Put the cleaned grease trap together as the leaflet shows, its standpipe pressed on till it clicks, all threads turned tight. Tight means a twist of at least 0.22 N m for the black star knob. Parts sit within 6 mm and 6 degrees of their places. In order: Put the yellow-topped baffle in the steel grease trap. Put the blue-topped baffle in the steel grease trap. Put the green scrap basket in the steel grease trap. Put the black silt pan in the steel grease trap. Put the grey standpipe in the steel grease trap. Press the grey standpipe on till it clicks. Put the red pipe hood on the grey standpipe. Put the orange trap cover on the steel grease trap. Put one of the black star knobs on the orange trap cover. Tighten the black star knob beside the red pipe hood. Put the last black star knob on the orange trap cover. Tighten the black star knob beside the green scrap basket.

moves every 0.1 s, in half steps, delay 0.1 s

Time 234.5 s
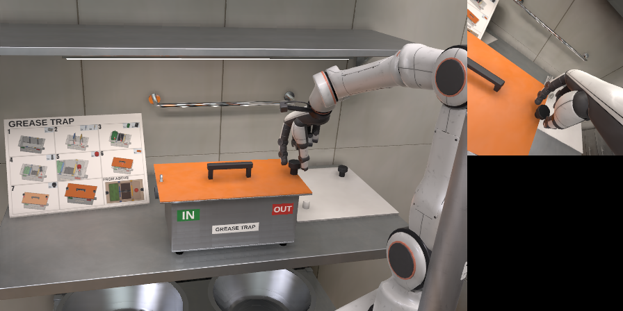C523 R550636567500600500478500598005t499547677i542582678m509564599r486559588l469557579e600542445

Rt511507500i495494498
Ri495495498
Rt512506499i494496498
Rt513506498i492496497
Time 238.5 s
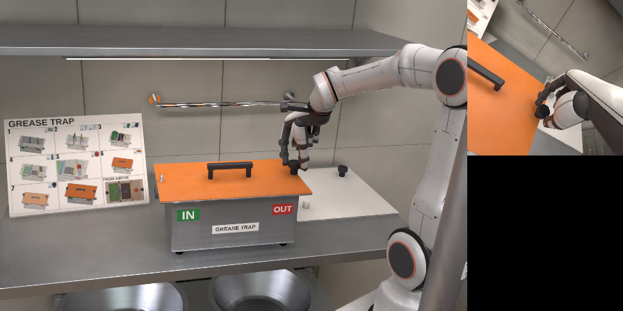C523 R550636567500600500478500598004t499547677i541581677m509564599r486559588l469557579e600542445

Rt511506499i495495498
Rt513506499i494496498
Rt514506499i492496498
Rt515506498i491496497
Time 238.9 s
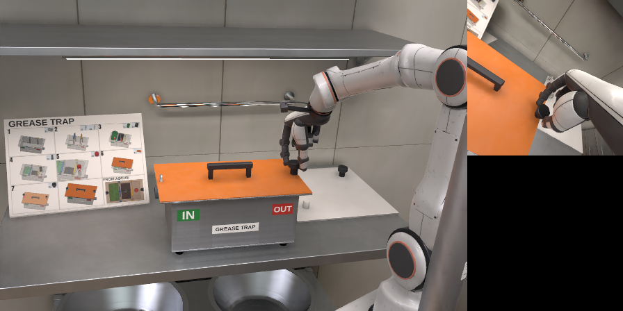C523 R550636568500600500478500598010t504543677i536585678m509564599r486559588l469557579e600542445

Rt515508498i490495497
Rt515509497i491493497
Rt513511497i493492497
Rt511512497
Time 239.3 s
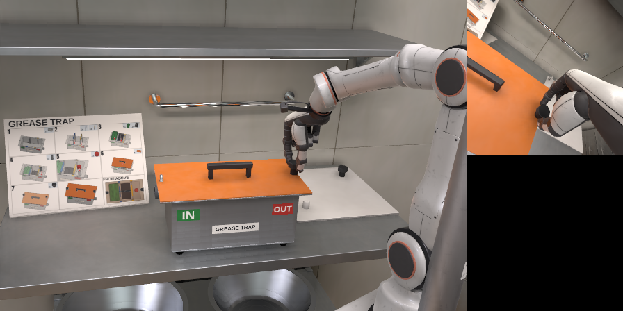C523 R550636568500600500478500598018t516539677i524591678m509564599r486559588l469557579e600542445

Rt504498499i497503500
Rt503496499i499506500
Rt499496500i501505500
Rt491498500i508502500
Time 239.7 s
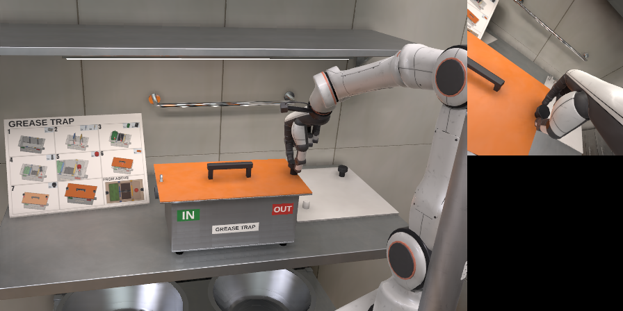C523 R550636568500600500478500598022t521536676i522595678m510564599r486559588l469557579e600542445

Rt483504500i516496500
Rt480510500i520491500
Rt485511500i514490500
Rt495511500i505490499
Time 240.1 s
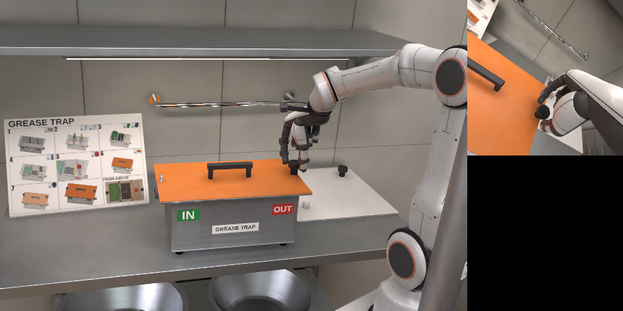C523 R550636568500600500478500598013t499542677i543589678m509564599r486559588l469557579e600542445

Rt505511499i497489498
Rt509512499i493488497
Rt511508500i495493498
Ri495495498
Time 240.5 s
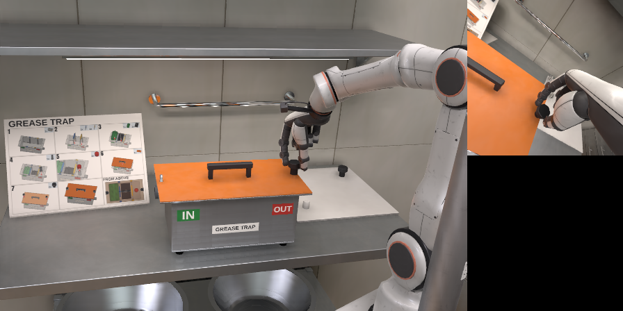C523 R550636567500600500478500598004t500547676i541581677m509564599r486559588l469557579e600542445

Rt512506499i494496498
Rt513506499i492496498
Rt514506498i491496497
Rt515507498i491495497
